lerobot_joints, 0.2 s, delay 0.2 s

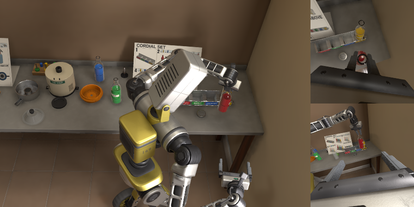R joints -35 26 71 133 -51 82 -53, 250 -324 299, 65 75 -16, 76 -64 7, 110. L joints 98 14 -87 80 -113 99 94, 562 74 270, 43 25 -87, 51 -86 0, 27. Torso joints 405. Base. Camera -548 -783 1588, 39 54 -75, 85 -52 6
{"right_j1.pos": -34.8, "right_j2.pos": 26.3, "right_j3.pos": 70.9, "right_j4.pos": 133.3, "right_j5.pos": -51.1, "right_j6.pos": 82.2, "right_j7.pos": -53.4, "right_grip.pos": 100, "left_j1.pos": 97.8, "left_j2.pos": 14.2, "left_j3.pos": -87.3, "left_j4.pos": 80.2, "left_j5.pos": -113.3, "left_j6.pos": 98.6, "left_j7.pos": 93.6, "left_grip.pos": 24, "t1.pos": 404.8, "forward.pos": 0.0, "left.pos": 0.0, "turn_left.pos": 0.0}

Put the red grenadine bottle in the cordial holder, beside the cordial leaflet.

{"right_j1.pos": -34.8, "right_j2.pos": 26.2, "right_j3.pos": 71.0, "right_j4.pos": 133.4, "right_j5.pos": -51.1, "right_j6.pos": 82.3, "right_j7.pos": -53.4, "right_grip.pos": 100, "left_j1.pos": 101.7, "left_j2.pos": 33.1, "left_j3.pos": -79.9, "left_j4.pos": 101.0, "left_j5.pos": -105.3, "left_j6.pos": 94.0, "left_j7.pos": 68.5, "left_grip.pos": 0, "t1.pos": 404.9, "forward.pos": 0.0, "left.pos": 0.0, "turn_left.pos": 0.0}
